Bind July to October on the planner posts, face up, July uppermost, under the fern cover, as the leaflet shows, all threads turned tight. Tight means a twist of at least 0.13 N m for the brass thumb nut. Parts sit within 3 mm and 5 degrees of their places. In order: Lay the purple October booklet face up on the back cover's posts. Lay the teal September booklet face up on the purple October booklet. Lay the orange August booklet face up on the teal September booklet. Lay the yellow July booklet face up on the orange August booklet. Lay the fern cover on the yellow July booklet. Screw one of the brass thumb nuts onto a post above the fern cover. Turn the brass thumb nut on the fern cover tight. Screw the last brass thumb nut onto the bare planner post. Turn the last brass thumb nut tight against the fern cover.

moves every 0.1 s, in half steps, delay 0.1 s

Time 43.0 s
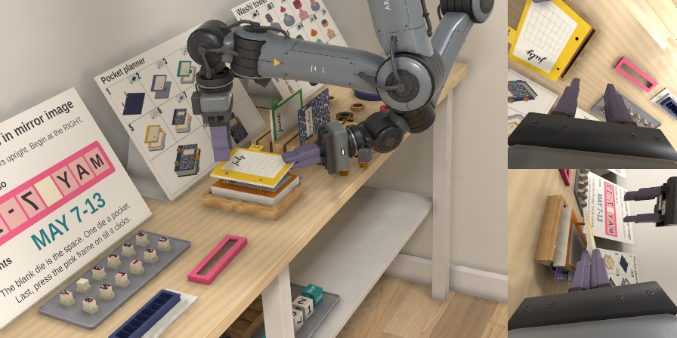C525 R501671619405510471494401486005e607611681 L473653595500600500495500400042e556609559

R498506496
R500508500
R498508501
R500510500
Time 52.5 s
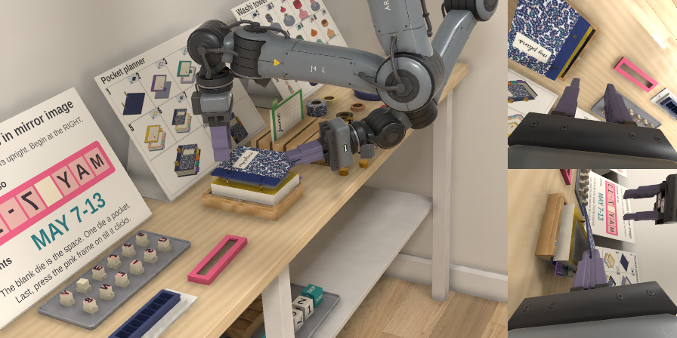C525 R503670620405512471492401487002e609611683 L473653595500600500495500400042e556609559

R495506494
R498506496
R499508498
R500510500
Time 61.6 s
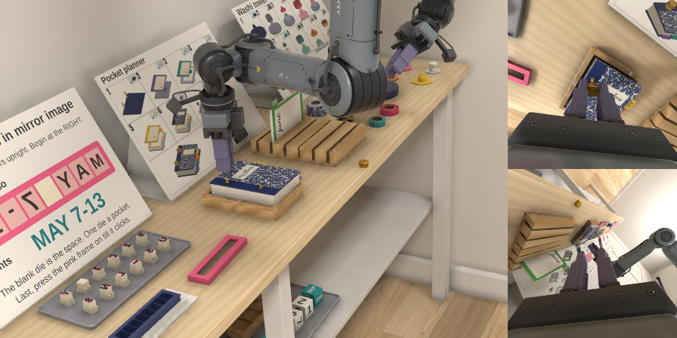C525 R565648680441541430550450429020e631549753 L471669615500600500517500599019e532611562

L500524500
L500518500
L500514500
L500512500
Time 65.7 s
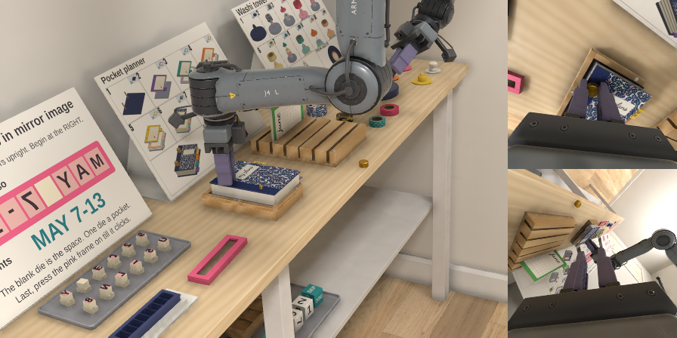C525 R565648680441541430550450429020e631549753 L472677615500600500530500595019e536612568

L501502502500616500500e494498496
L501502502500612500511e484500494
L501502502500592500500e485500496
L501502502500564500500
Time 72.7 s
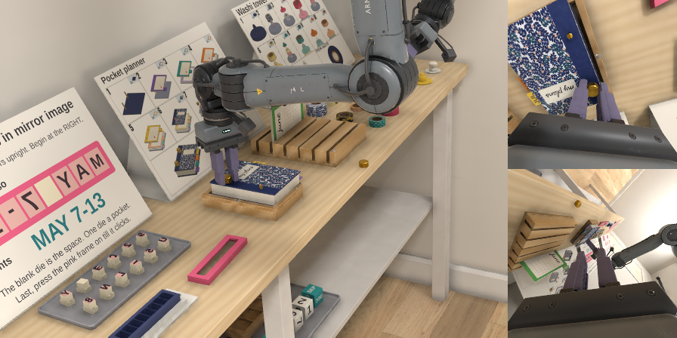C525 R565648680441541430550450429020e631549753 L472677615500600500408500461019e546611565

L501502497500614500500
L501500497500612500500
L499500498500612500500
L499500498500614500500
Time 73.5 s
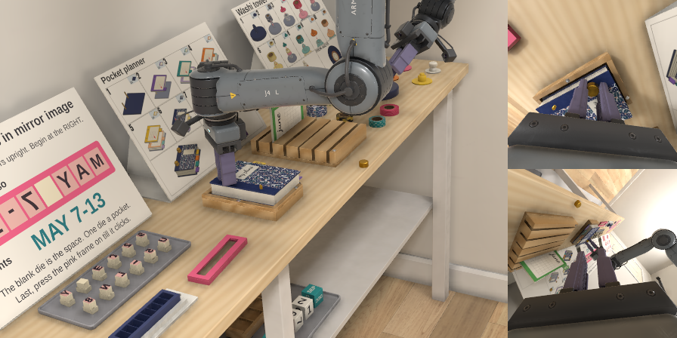C525 R565648680441541430550450429020e631549753 L472677615500600500477500597019e536612567

L500500500500612500500e502502499
L500500500500614500500e500502500
L500500500500610500512e501500497
L500500500500590500500
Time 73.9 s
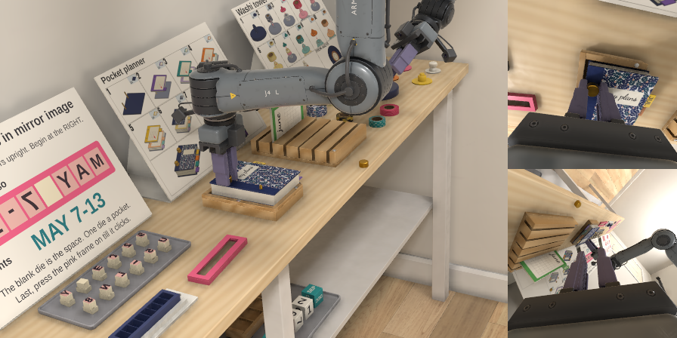C525 R565648680441541430550450429020e631549753 L472677614500600500559500581019e536612567

L500500500500564500500e495500498
L500500500500534500500
hold
hold
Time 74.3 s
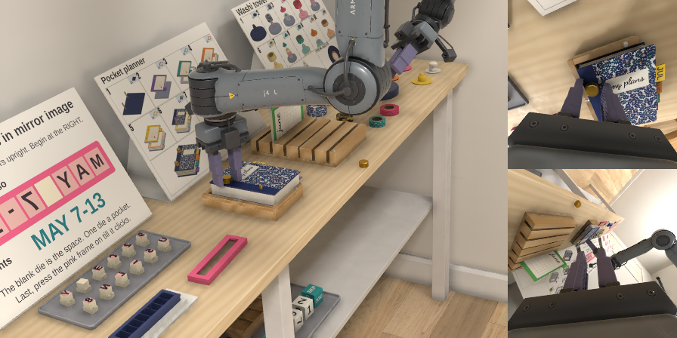C525 R565648680441541430550450429020e631549753 L472677614500600500586500551031e535611567

L498500501
hold
hold
L500500500500472500500
L500500500500440500500
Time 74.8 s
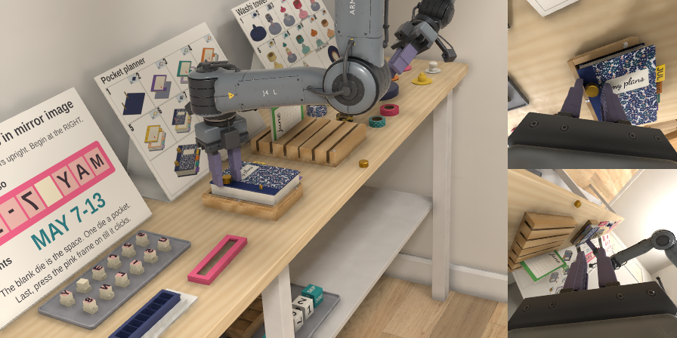C525 R565648680441541430550450429020e631549753 L472677615500600500586500551031e535611567

L500500500500414500500
L500500500500396500500
L502500499500388500500
L500500500501386502500
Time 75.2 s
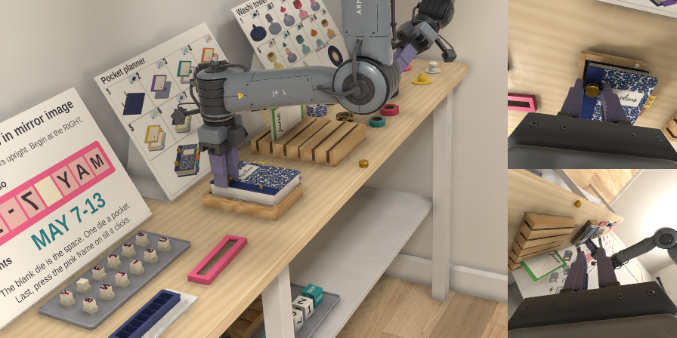C525 R565648680441541430550450429020e631549753 L471677615501600500540500591031e540611567

L500500500501388502500
L500498500500388500500
L500500500499388498500
L501500502500388500500
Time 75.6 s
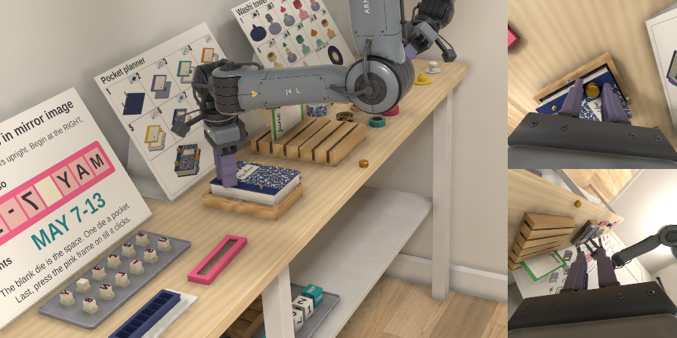C525 R565648680441541430550450429020e631549753 L472677614500600501456499590031e545611566

L500500500498388501500
L502500499498386501500
L498500501500386500500
L500500500500386500500
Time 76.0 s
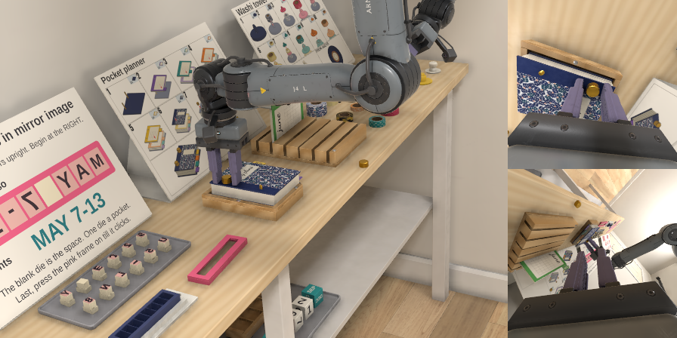C525 R565648680441541430550450429020e631549753 L472677615500600500403500525031e546611565

L500500500500388500500
L499500498500388500500
L500500500500388500500
L498500501500388500500
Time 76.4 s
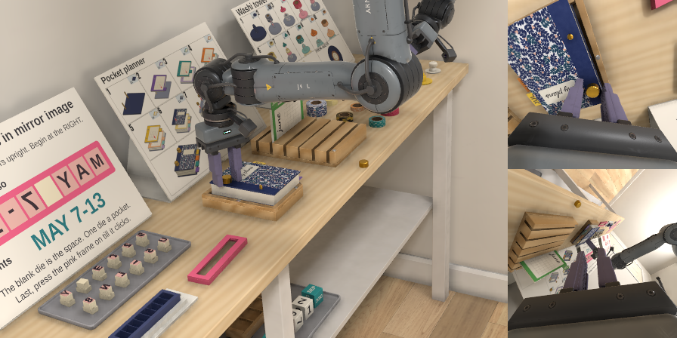C525 R565648680441541430550450429020e631549753 L472677614500600501419500442031e547611565

L498500501499388498500
L500500500499388498500e481504517
L502500499500386500500
L500500500500386500500
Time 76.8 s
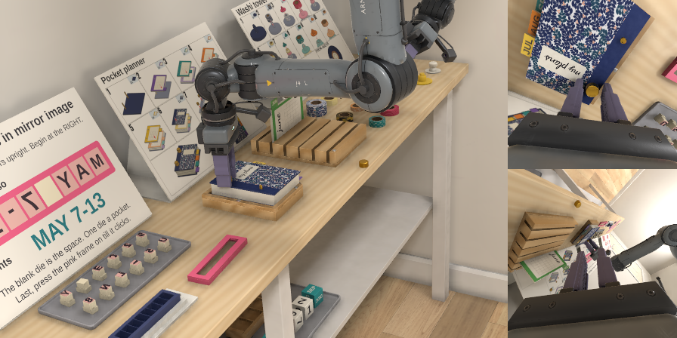C525 R565648680441541430550450429020e631549753 L472677614500600500491500400031e544611568

L500500500499388498500
L498498501499388498500
L500500500500388500500e486500517
L500500500500388500500e493500510
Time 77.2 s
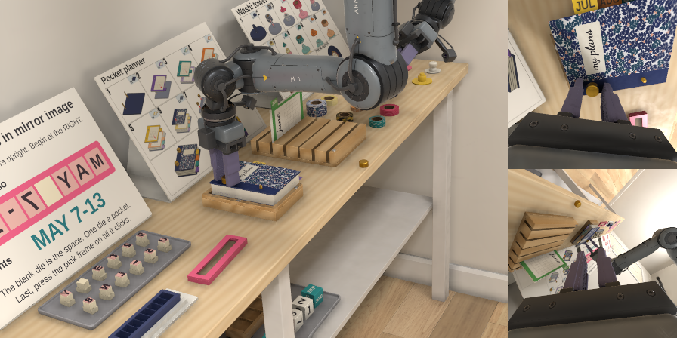C525 R565648680441541430550450429020e631549753 L472677615500600501571500429031e541612573

L502502499499386498500e497500499
L500500500499386498500e497500499
L500500500500388500500e499500498
L500500500500392500482e500500500
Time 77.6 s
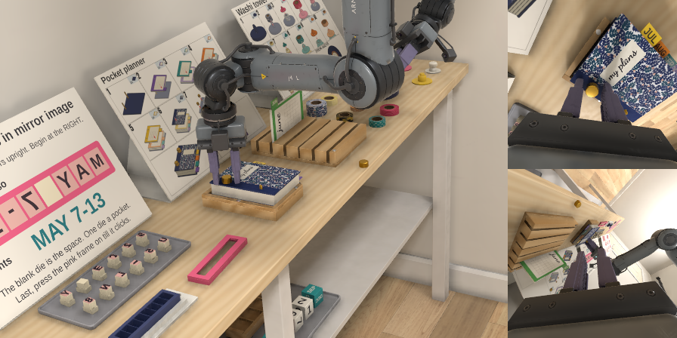C525 R565648680441541430550450429020e631549753 L472677614500600501600500508031e540612574

L502500499500410500500e500500500
L500500500500434500500
L500500500500466500500e500498500
hold
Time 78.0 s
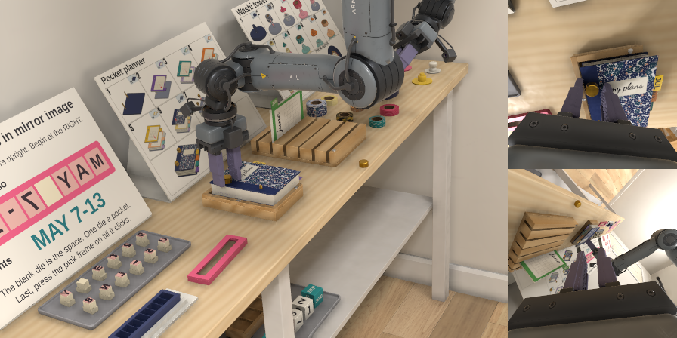C525 R565648680441541430550450429020e631549753 L472677614500600501573500569027e540612575

hold
L500500500500500500500
hold
L500500500500500500490
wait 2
L500500500500530500500
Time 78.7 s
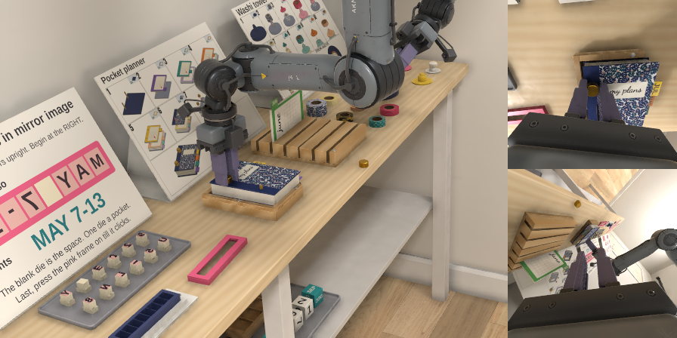C525 R565648680441541430550450429020e631549753 L472677615500600501569500572020e541612574

L500500500500562500500
L500500500500586500500
L500500500500604500500
L500500500500612500500
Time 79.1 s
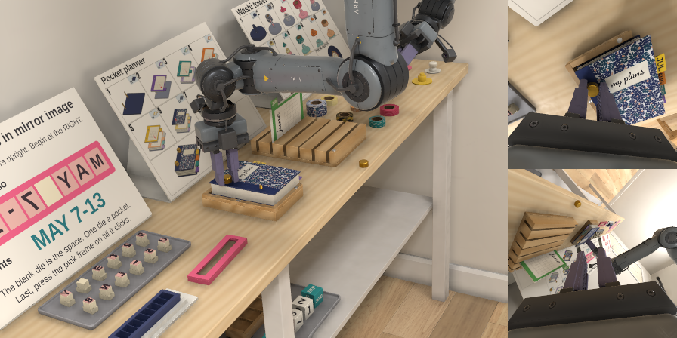C525 R565648680441541430550450429020e631549753 L472677615500600501596500529019e542612571

L500500500500614500500
L502500499501614502500
L502500499501612502500
L502500499500612500500
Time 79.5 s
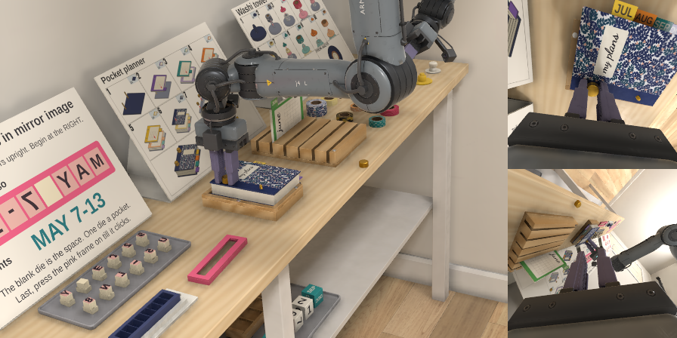C525 R565648680441541430550450429020e631549753 L472677615500600500584500446019e545611567

L500500500500614500500
L502500499500614500500
L502500499500614500500
L502500499500612500500
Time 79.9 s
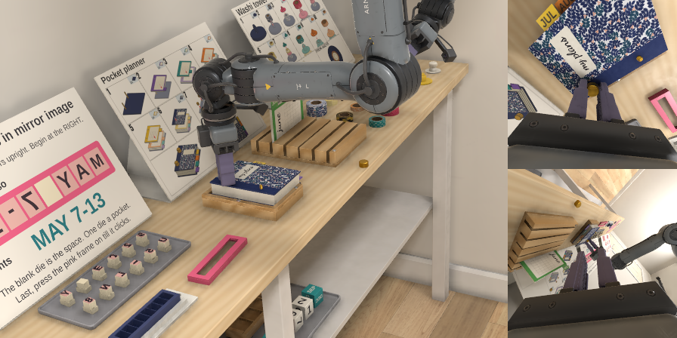C525 R565648680441541430550450429020e631549753 L471677615500600500512500401019e546611565

L502500499500612500500
L502500499500614500500
L502500499500612500500
L501500497500612500500
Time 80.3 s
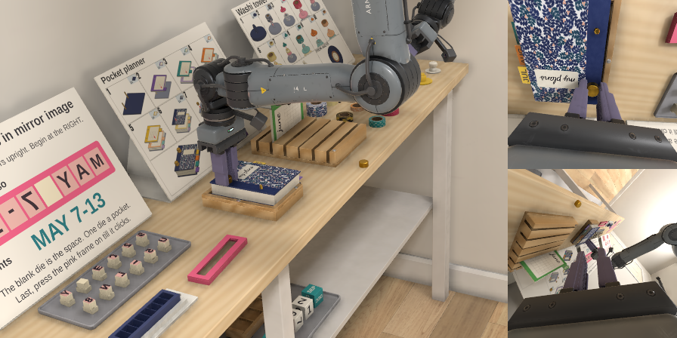C525 R565648680441541430550450429020e631549753 L472677615500600500432500426019e546611565

L501500497500614500500
L501500497500614500500
L501500497500612500500
L500500500500612500500
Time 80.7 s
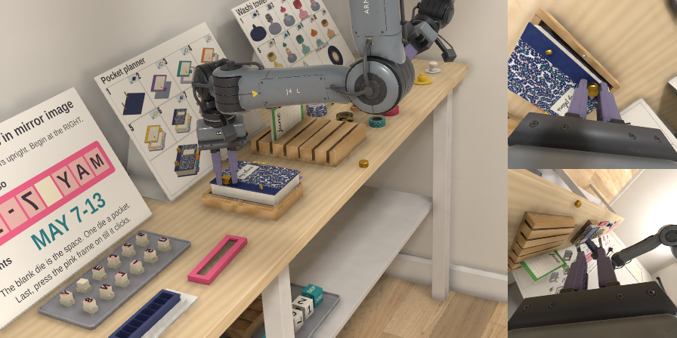C525 R565648680441541430550450429020e631549753 L472677615500600501400500504019e544611566

L500500500498612501500
L500500500501612502500
L499500498501612502500
L499500498500612500500
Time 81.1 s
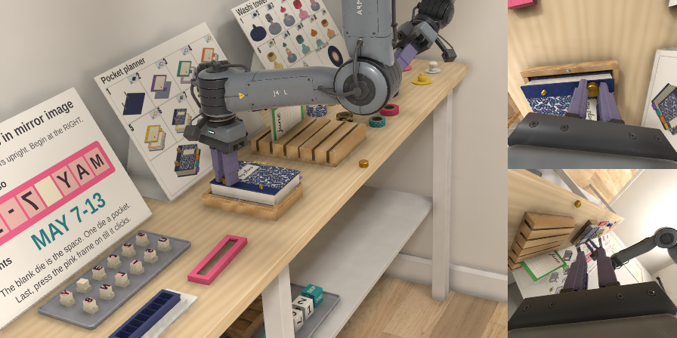C525 R565648680441541430550450429020e631549753 L472677615500600501438500579019e539612567

L499500498500614500500e482500499
L499500498500614500500e498500496
L500500500501614502500e501500497
L500500500501614502500e501502497
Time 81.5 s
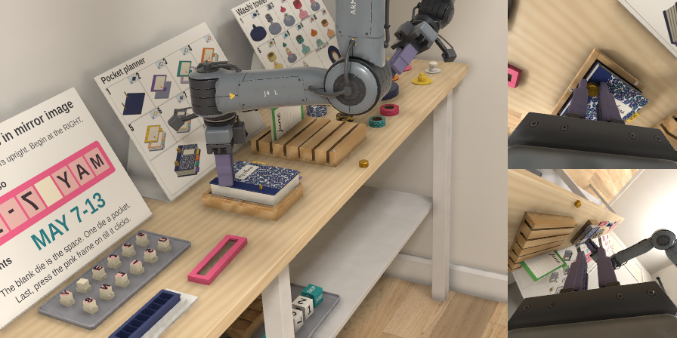C525 R565648680441541430550450429020e631549753 L472677614500600500520500598019e535611567

L500500500500608500511e501500497
L501500502500588500500e495498498
L501500502500564500500e495500498
L500500500500536500500
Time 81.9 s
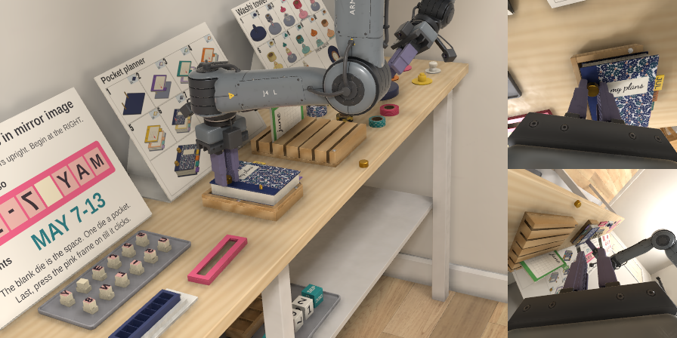C525 R565648680441541430550450429020e631549753 L472677615500600500581500559019e535611567

hold
hold
hold
hold
L500500500500470500500
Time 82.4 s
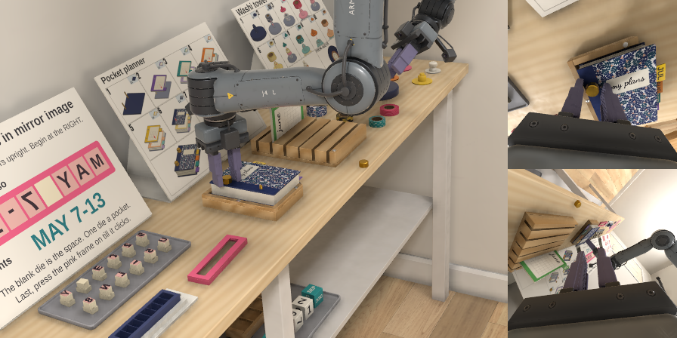C525 R565648680441541430550450429020e631549753 L472677615500600500586500551030e534612567

L500500500500438500500
L501500502500414500500
L501500502500396500500
L502500499500388500500
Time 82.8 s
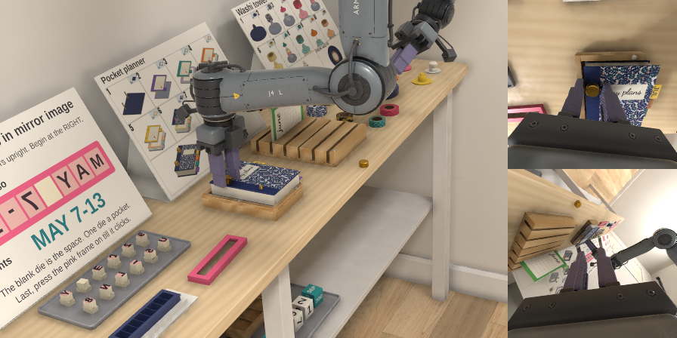C525 R565648680441541430550450429020e631549753 L471677615500600500559500581030e538612567

L499500498500388500500
L500500500500388500500
L500500500498388501500
L502500499498388501500
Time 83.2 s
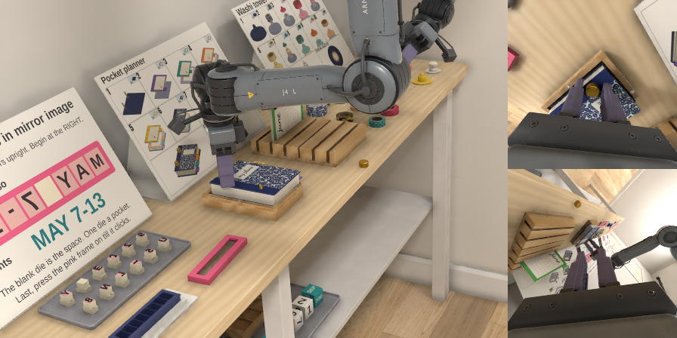C525 R565648680441541430550450429020e631549753 L471677615500600501477499597030e543611566

L500498500501388502500
L498500501500386500500
L500502500500388500500
L498500501500388500500
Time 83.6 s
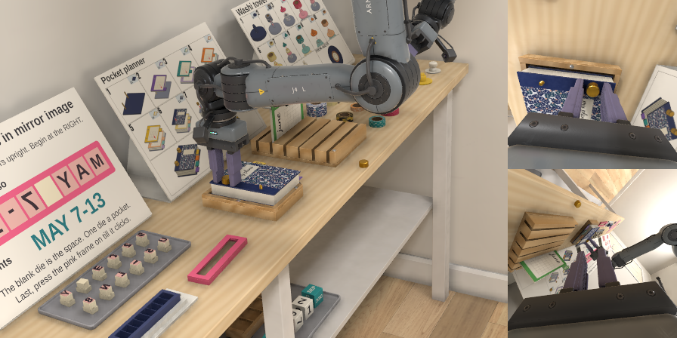C525 R565648680441541430550450429020e631549753 L472677614500600500411500545030e546611565

L500500500500386500500
L500500500500388500500
L500500500500388500500
L500500500499386498500
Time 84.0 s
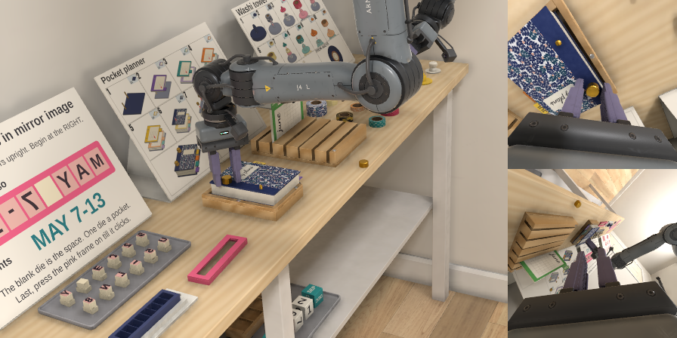C525 R565648680441541430550450429020e631549753 L472677615500600501408500461030e547611565

L500500500499386498500
L500500500500388500500
L500500500500388500500e482504514
L500500500499388498500
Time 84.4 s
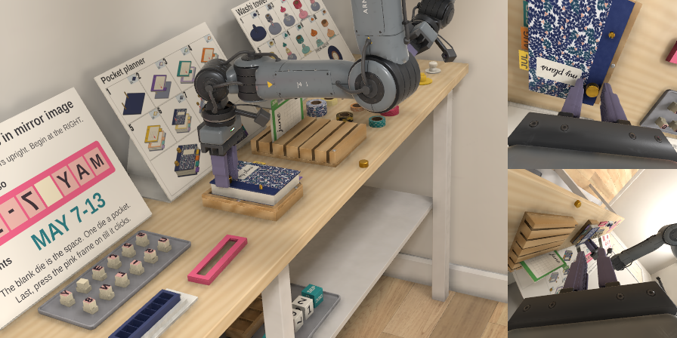C525 R565648680441541430550450429020e631549753 L472677615500600501470501405030e546611567

L499498503499388498500
L500500500499388498500
L500500500500388500500
L500500500498386501500
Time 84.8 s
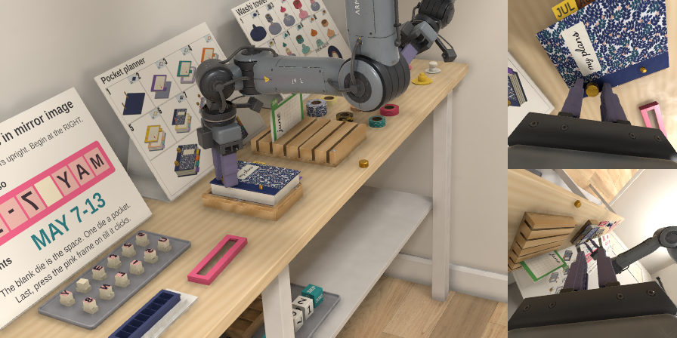C525 R565648680441541430550450429020e631549753 L472677615500600501553501415030e542612572

L500500500497386499500e491500510
L500500500499388498500e500498500
L500500496500388500500e501500497
L500500500500388500500e501502497
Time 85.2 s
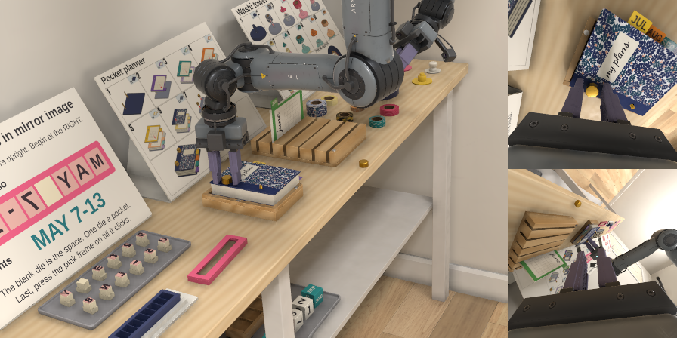C525 R565648680441541430550450429020e631549753 L472677615500600500599500486030e540611575

L500500500500390500469e499500498
L500500500500410500500e500500500
L500500500500436500500
L500500500500466500500e501500502
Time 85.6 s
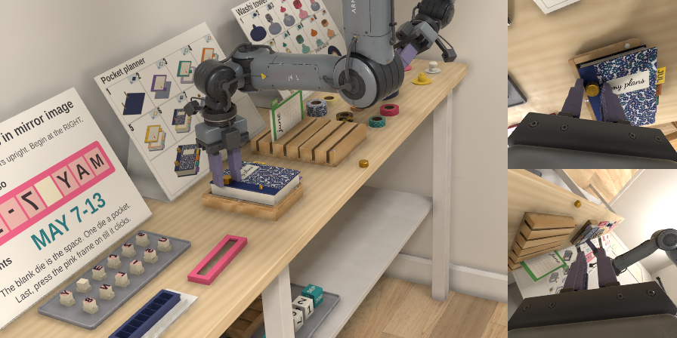C525 R565648680441541430550450429020e631549753 L472677615500600500580500560030e540612575

L498500501500488500500
hold
hold
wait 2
L500500500500530500500
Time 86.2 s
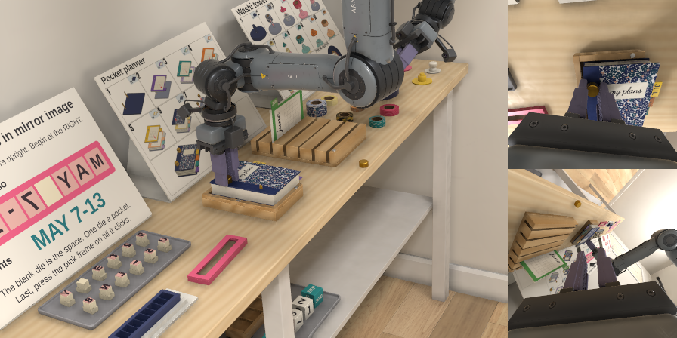C525 R565648680441541430550450429020e631549753 L472677615500600500569500572020e540612575

L500500500500560500500
L500500500500586500500
L500500500500604500500
L500500500500610500500
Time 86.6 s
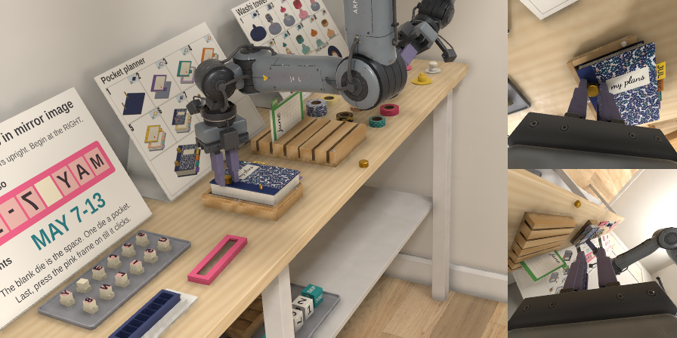C525 R565648680441541430550450429020e631549753 L472677615500600500592500539020e542612572

L502500499500612500500
L502500499501614502500
L502500499501614502500
L500500500500612500500
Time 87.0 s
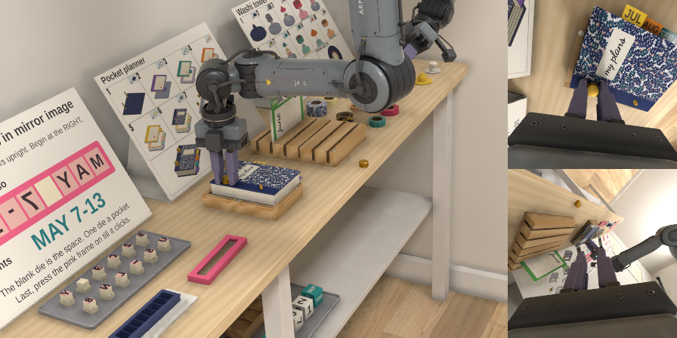C525 R565648680441541430550450429020e631549753 L472677615500600500590500456020e545611567

L500500500500612500500
L502500499500612500500
L502500499500612500500
L502500499500612500500
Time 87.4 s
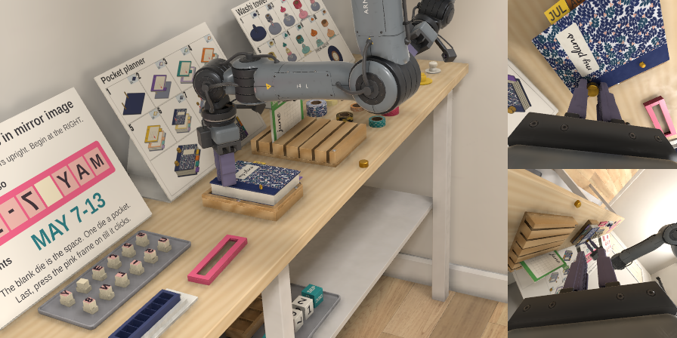C525 R565648680441541430550450429020e631549753 L471677615500600500525500403020e546611565

L502500499500610500500
L502500499500610500500
L502500499500612500500
L502500499500612500500
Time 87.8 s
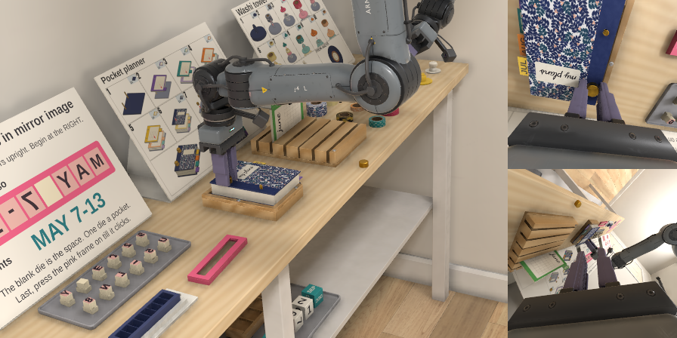C525 R565648680441541430550450429020e631549753 L472677615500600500443500418020e546611565

L502500499500612500500
L500500500500612500500
L500500500500612500500
L499500498501612502500
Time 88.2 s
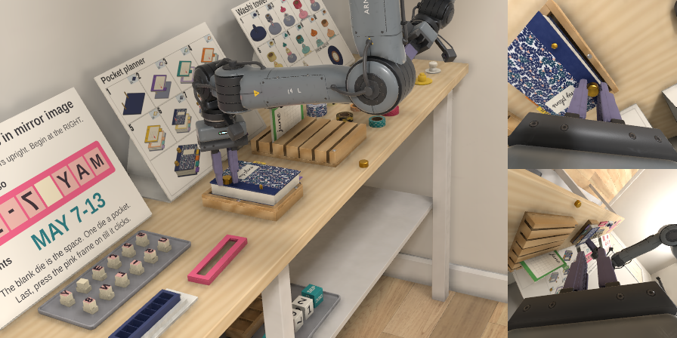C525 R565648680441541430550450429020e631549753 L472677615500600500401500490020e544611566

L499500498500612500500
L499500498500612500500
L500500500500612500500e463502501
L500500500500612500500e466500498
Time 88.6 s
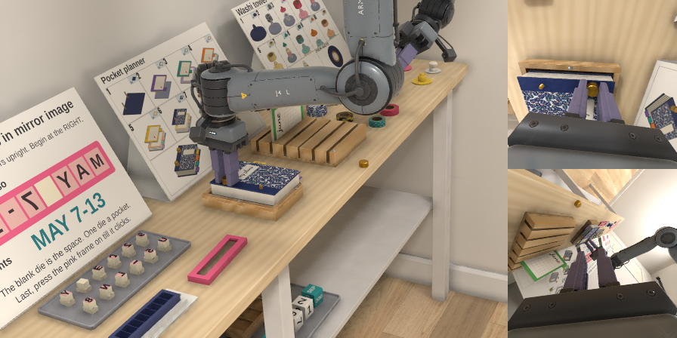C525 R565648680441541430550450429020e631549753 L472677615500600500427500569020e539612567

L499500498500610500500e486500498
L500500500501602502500e499502498
L500500500501592502500e502502499
L500500500500576500500e500500500
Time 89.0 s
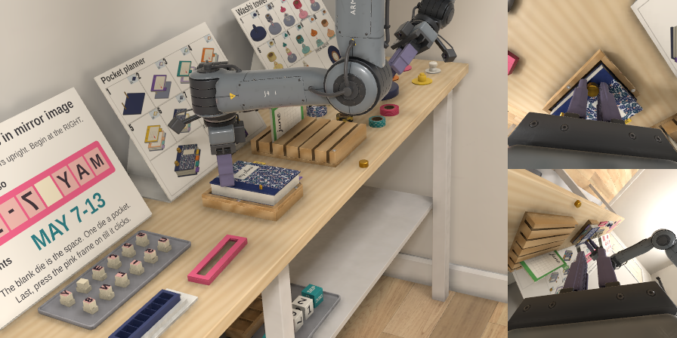C525 R565648680441541430550450429020e631549753 L472677615500600500501500600020e535612567

L500500500500562500500
L501500497500556500500e495500498
L501500497500550500500e503500503
L502500499500532500500
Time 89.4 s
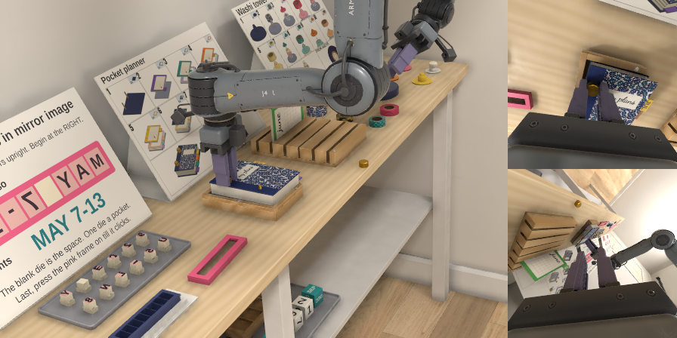C525 R565648680441541430550450429020e631549753 L471677615500600501548500587020e534612566

hold
hold
L499500503500500500523
hold
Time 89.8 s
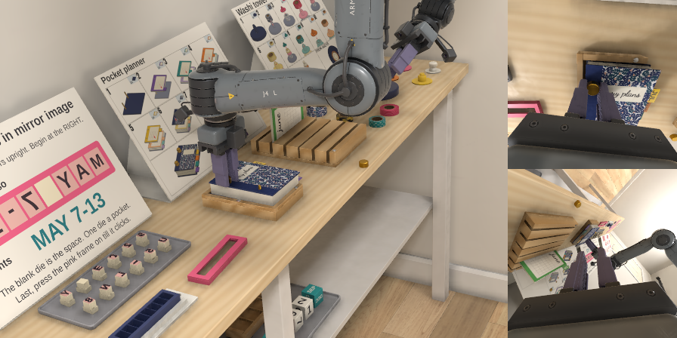C525 R565648680441541430550450429020e631549753 L472677614500600500560500580019e535612566

hold
hold
hold
hold
